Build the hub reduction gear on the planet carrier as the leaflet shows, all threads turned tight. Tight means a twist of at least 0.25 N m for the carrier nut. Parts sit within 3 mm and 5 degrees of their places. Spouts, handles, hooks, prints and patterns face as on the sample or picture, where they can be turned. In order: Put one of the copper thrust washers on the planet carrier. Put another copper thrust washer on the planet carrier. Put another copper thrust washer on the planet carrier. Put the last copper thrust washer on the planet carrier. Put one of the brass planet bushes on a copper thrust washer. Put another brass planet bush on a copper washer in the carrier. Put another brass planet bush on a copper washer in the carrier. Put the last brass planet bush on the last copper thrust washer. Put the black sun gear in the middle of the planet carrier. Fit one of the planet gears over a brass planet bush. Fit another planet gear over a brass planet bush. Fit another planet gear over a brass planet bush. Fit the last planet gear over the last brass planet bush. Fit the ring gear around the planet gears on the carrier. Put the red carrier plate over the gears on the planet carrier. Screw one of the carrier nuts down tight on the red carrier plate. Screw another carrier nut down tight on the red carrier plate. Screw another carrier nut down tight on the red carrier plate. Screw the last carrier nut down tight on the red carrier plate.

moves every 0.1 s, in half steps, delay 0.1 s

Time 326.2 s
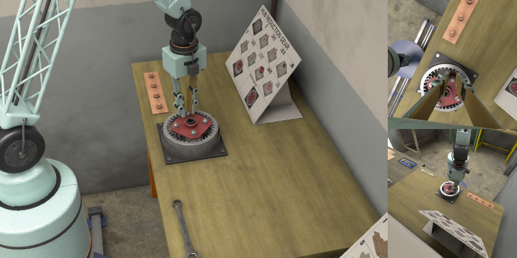C541 R491759582500600500580500560022e438576544

R496500495500424500500
R498500494500424500500
R500500494500422500500
R502500495500422500500
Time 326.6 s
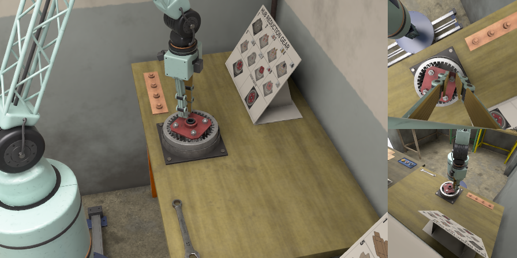C541 R490759581500600500532499595022e438575543

R503500497500438500500
R502500499500470500500
hold
hold
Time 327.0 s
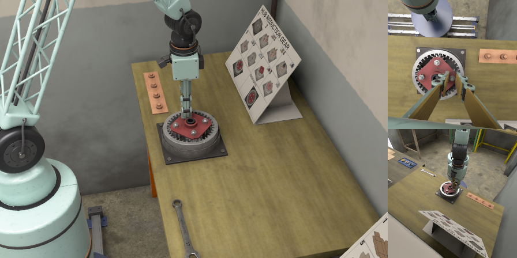C541 R491759580500600501488499599022e438575542

R500500500500500500486
hold
hold
hold
